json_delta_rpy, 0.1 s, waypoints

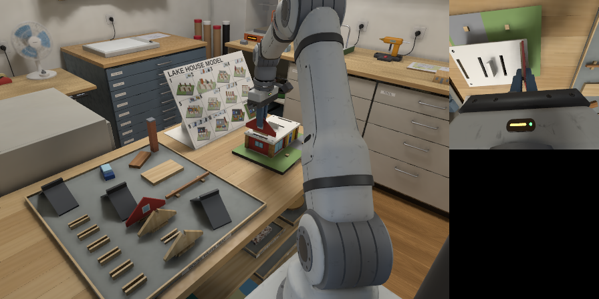R 546 -366 132, 0 0 -100, -15 99 0, 7. Base. Camera -56 345 585, 63 -57 -52, -67 -74 1

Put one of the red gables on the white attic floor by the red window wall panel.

{"arm": {"position": {"x": -0.5, "y": 0.6, "z": -8.2}, "rotation": {"roll": 0.4, "pitch": 0.2, "yaw": 0.3}, "grip": 0.00}, "base": {"forward": -0.9, "left": 0.0, "turn_left": 0.0}}
